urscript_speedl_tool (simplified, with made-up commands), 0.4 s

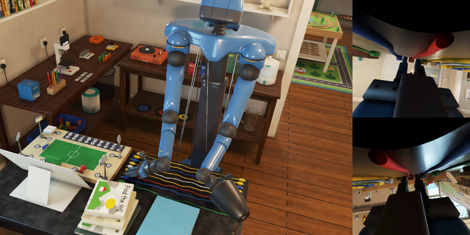R -159 1288 1381, -82 53 21, -25 0 -97, 22. L 411 1288 1214, 81 53 -25, 29 0 96, 22. Base. Camera 1306, 4 55 84, 100 -8 0

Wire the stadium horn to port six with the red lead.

right: speedl(in_tool([0.000, 0.000, 0.000, 0.00, 0.00, 0.00]), a=5)
right: rq_move(255)
left: speedl(in_tool([0.000, 0.000, 0.000, 0.00, 0.00, 0.00]), a=5)
left: rq_move(254)
set_base([0.000, 0.000, 0.000])
